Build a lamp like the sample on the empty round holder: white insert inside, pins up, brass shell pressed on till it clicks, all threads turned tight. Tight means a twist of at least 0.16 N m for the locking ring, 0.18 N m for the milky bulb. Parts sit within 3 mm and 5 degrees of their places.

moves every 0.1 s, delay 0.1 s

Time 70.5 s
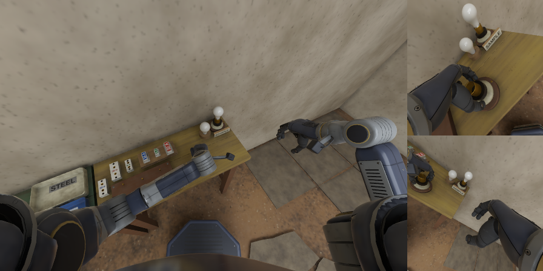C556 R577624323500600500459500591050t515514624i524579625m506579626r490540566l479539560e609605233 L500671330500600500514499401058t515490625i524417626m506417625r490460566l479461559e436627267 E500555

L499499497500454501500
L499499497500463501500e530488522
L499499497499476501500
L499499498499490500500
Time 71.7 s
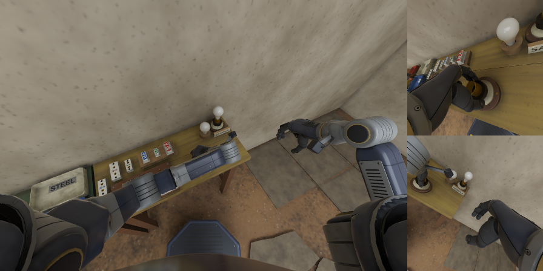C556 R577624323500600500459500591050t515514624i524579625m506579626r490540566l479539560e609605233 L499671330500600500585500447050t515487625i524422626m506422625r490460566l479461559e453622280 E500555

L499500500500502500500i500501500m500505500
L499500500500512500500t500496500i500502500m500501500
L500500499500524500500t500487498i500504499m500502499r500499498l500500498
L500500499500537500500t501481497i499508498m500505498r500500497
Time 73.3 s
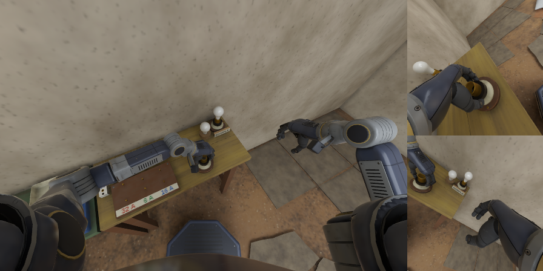C556 R577624323501600500459500591050t515514624i524579625m506579626r490540566l479539560e609605233 L501671330499600501408499460045t515485624i524425626m506425625r490459557l479459552e410609282 E500555

L499500498499543500500r500499499
L499499497499545499500
L499500497499547499500
L499500497499550500500
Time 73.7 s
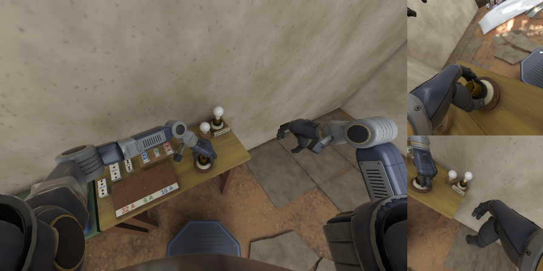C556 R577623322500600500459500591050t515514624i524579625m506579626r490540566l479539560e609605233 L500671330499600501403499524045t515485624i524425626m506425625r490458556l478459551e416601294 E500555

L499499497499551501500e550482529
L499499497500551500500
L499499497500544500500
L499499497500534500500
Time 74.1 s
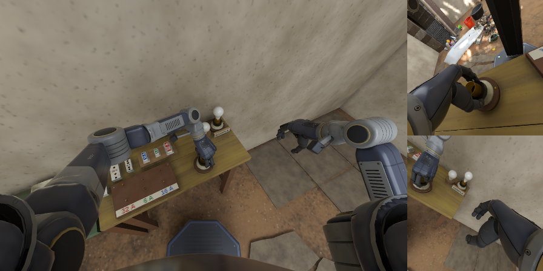C556 R577624322501600500459500591050t515514624i524579625m506579626r490540566l479539560e609605232 L500672329500600500439500579045t515485624i524425626m506425625r490458556l478459551e436595305 E500555

L498499498500521500500
hold
hold
Lt501483497i499508498m501506498r500499500
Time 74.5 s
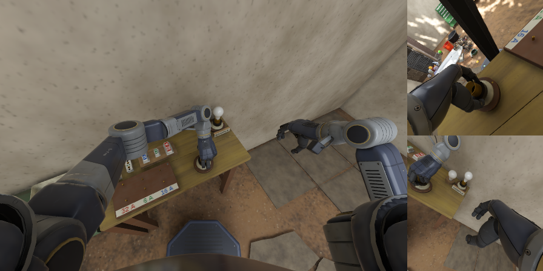C556 R577624322500600500459500591050t515514624i524579625m506579626r490540566l479539560e609605232 L500672329500600500478500597045t516485624i524425626m506426625r490458556l478459551e447593307 E500555

Lt500492499i500503499m500503499
Lt500501500i500499500m500499500r500501500
L499499498500498500500t500502500i500498500m500498500r500501500
L499499498500488500500t500503500i500497500m500497500e488500500
L499500499501476500500t500503500i500496500m500496500
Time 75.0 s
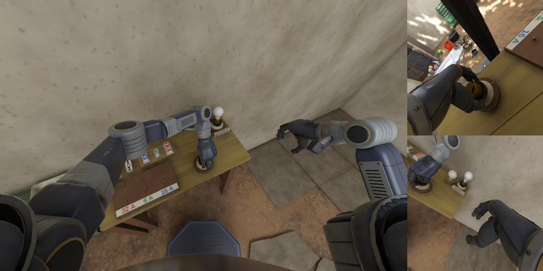C556 R577624322500600500459500591050t515514624i524579625m506579626r490540566l479539560e609605232 L500672329500600500477500597048t515488624i524424625m506425625r490458556l478459551e447593307 E500555

L499500499501464500500t500504500i500493500m500493500r500501502l500501502
L499500499500454500500t500502500r500501506l500502505e453515482
L499499500500450500500t500499500i500497500
L500499500501450500500e455515473
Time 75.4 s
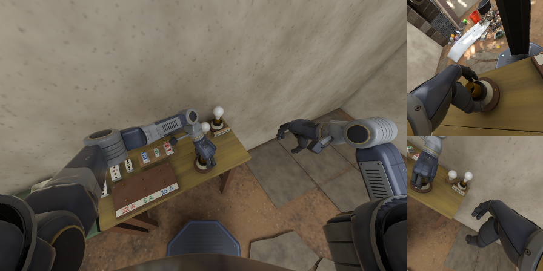C556 R577624322500600500458500591050t515514624i524579625m506579626r490540566l479539560e609605232 L500672329499600500425499566059t515492624i524417625m506417625r490459560l478460554e431597303 E500555

L500499500501451499500r500500502l501500502
L499500500500452499500r500500502e468509474
L500499500500456500500m501500500r500500502l500500502
L500499499500461500500r500500502l500500502
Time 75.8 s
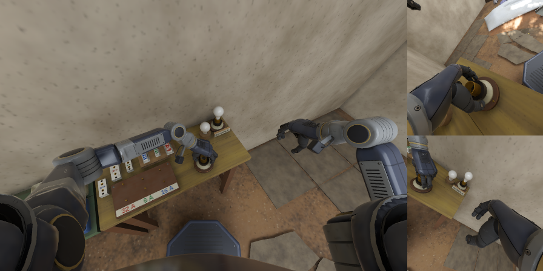C556 R577623323500600500459500591050t515514624i524579625m506579626r490540566l479539560e609605233 L500672330499600500400499497058t515490624i524417625m506417625r490459563l479461557e413602292 E500555

L500500498500463499500r500500502
L500500499501462500500l500500502
L500499500501462500500
L499499501501459500500
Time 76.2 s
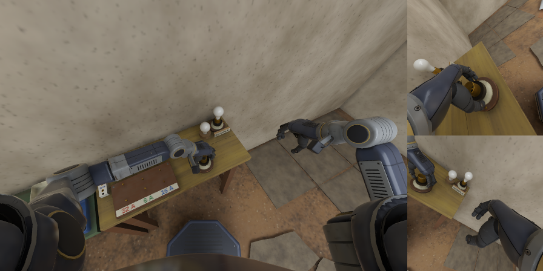C556 R577624323500600500459500591050t515514624i524579625m506579626r490540566l479539560e609605233 L501672329500600500418500443058t515490624i524417625m507417625r490459565l478461559e410609282 E500555

L498500501500454501500l501500500
L498500500500451501500
L497501499500450501500e544521481
L497502499500450501500
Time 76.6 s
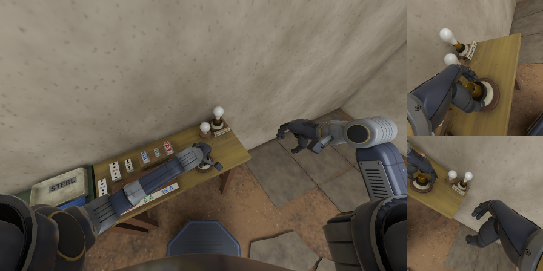C556 R577624323500600500459500591050t515514624i524579625m506579626r490540566l479539560e609605233 L501671330501600500473500404058t515490624i524417625m507417625r490459566l479461559e424625264 E500555

L497502499500450502500e534499524
L497502498500449502500
L497500499500449501500
L498500498500455501500
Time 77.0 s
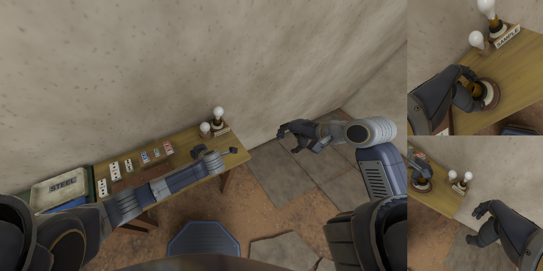C556 R577624323501600500459500591050t515514624i524579625m506579626r490540566l479539560e609605233 L500672331500600500548500412058t515490624i524417625m507417625r490459566l479461559e440626270 E500555

L499499497500464501500e529488522
L499499497499476500500
L499499498499490500500
hold
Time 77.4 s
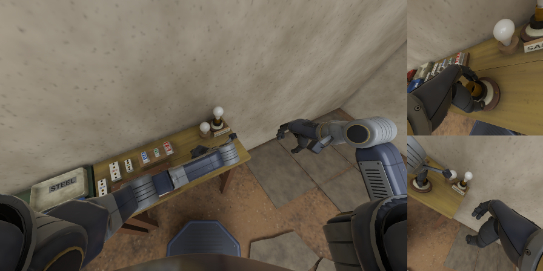C556 R577624323500600500459500591050t515514624i524579625m506579626r490540566l479539560e609605233 L499672330500600500582500443058t515490624i524417625m507417625r490459566l479461559e451622279 E500555

hold
L499500499500500500500
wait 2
Lt500495500i500505500m500505500
hold
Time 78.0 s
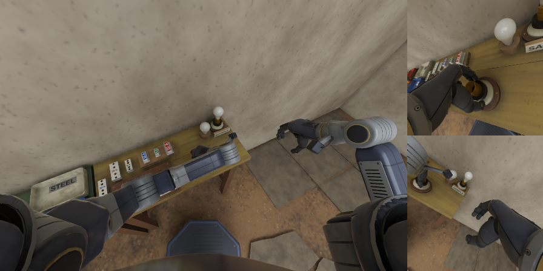C556 R577624323500600500459500591050t515514624i524579625m506579626r490540566l479539560e609605233 L500672330500600500583500444058t515490624i524417625m507417625r490459566l479461559e452622279 E500555

Lt500495500i500505500m500505500
Lt500501500i500505500m500505500
Lt500501500i500505500m500505500
L499499500500502500500i500502500m500501500
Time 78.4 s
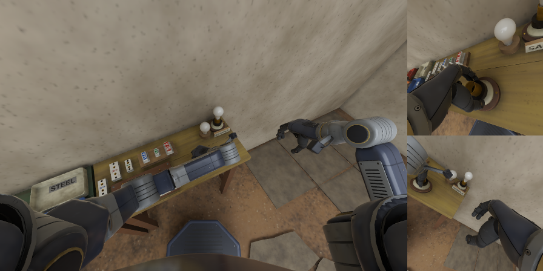C556 R577624323500600500459500591050t515514624i524579625m506579626r490540566l479539560e609605233 L500672330500600500583500444049t515486624i524423625m507423625r490459566l479461559e452622279 E500555

L499500500500512500500t500493499i499502499m500502499
L500500499500524500500t501486498i499505499m499504498r500500497l500500498
L500500499500537500500t501481497i499507499m499508498
L499500500500546500500t500483498r500500497l501500497e464511474
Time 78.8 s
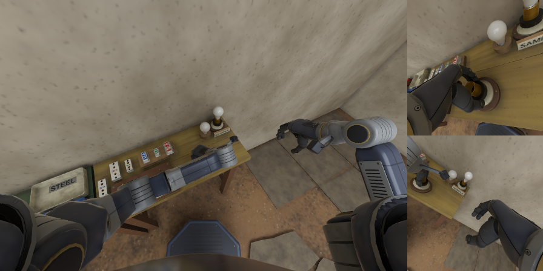C556 R577624323500600500459500591050t515514624i524579625m506579626r490540566l479539560e609605233 L499672330499600500575500433047t515486624i524424625m507424625r490459566l479461559e448624277 E500555

L499499499500549499500t500482498i499509499m500509499r500500497
L500500499500550499500l501500498e468508467
L501500499500551500500t499483497r500500497l500500498
L501500499500550500500m501509498l500500498e466493494
